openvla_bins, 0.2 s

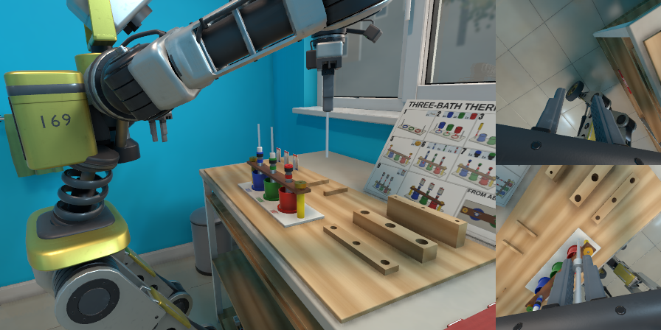R 173 -130 613, 6 96 26, -24 27 -93, 13. L -341 -102 1097, 5 96 26, 91 6 -41, 36. Base. Camera 325, -5 -96 -26

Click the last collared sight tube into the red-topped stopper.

95 119 147 128 128 128 17 128 128 128 128 128 128 83 128 128 128
